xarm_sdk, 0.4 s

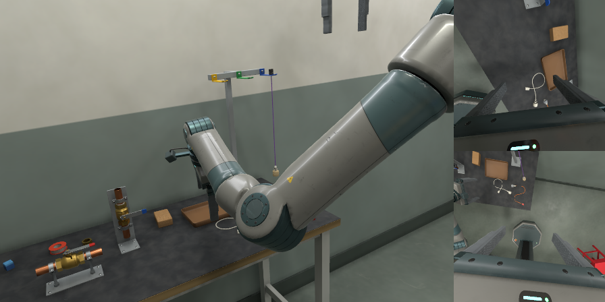R 522 30 628, 0 0 -100, 0 -100 0, 128. L 647 467 163, 37 -15 -92, 91 -16 39, 128. Camera -193 806 585, 86 -43 -29, -47 -88 -9
right.set_servo_cartesian([521.6, 29.8, 627.7, 179.9, 0.1, 0.0])
right.set_gripper_position(850)
left.set_servo_cartesian([647.3, 466.7, 163.0, 157.1, 4.4, 78.3])
left.set_gripper_position(850)

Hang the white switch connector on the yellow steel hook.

right.set_servo_cartesian([521.6, 29.8, 627.8, 179.9, 0.1, 0.0])
left.set_servo_cartesian([645.4, 476.6, 92.4, 169.8, 6.8, 116.7])
